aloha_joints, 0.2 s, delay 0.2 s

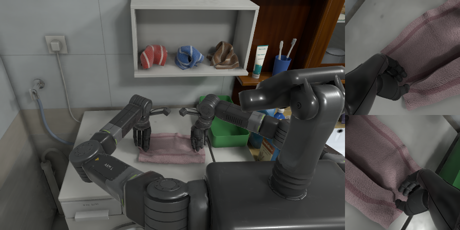R joints 77 0 -78 58 66 -82 50, 526 72 26, -45 1 -89, 88 14 -45, 16, tips 15 33 124, 21 66 125, 4 63 125, -12 60 122, -28 61 109. L joints 69 44 -65 79 67 -85 30, 531 290 25, -45 0 -89, -89 1 45, 14, tips 15 -34 124, 21 -64 125, 4 -61 125, -12 -58 122, -28 -60 109. Torso joints 293. Base. Camera -301 249 786, 81 -7 -58, -6 -100 3
[1.197, 0.771, -1.130, 1.372, 1.164, -1.492, 0.518, 0.14, 0.015, -0.034, 0.124, 0.021, -0.064, 0.125, 0.004, -0.061, 0.125, -0.012, -0.058, 0.122, -0.028, -0.060, 0.109, 1.349, -0.002, -1.358, 1.018, 1.144, -1.433, 0.872, 0.17, 0.015, 0.033, 0.124, 0.021, 0.066, 0.125, 0.004, 0.063, 0.125, -0.012, 0.060, 0.122, -0.028, 0.061, 0.109, 0.293, 0.000, 0.000, 0.000]

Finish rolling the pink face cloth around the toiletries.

[1.200, 0.782, -1.109, 1.406, 1.082, -1.387, 0.540, 0.15, 0.015, -0.034, 0.124, 0.021, -0.065, 0.125, 0.004, -0.061, 0.125, -0.012, -0.058, 0.122, -0.028, -0.060, 0.109, 1.393, 0.016, -1.408, 1.055, 1.068, -1.344, 0.916, 0.18, 0.015, 0.033, 0.124, 0.021, 0.065, 0.125, 0.004, 0.064, 0.125, -0.012, 0.060, 0.122, -0.028, 0.061, 0.109, 0.293, 0.000, 0.000, 0.000]
